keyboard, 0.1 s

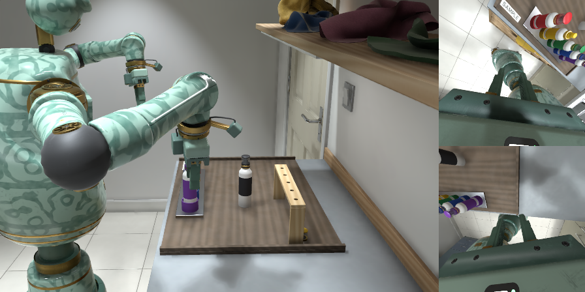R -60 356 823, -6 96 26, 21 26 -94, 32. L -274 320 1381, 11 97 -24, 40 -26 -88, 31. Base. Camera 570, 0 32 95, 100 0 0

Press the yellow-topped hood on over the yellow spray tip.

B -2 -3 3.7
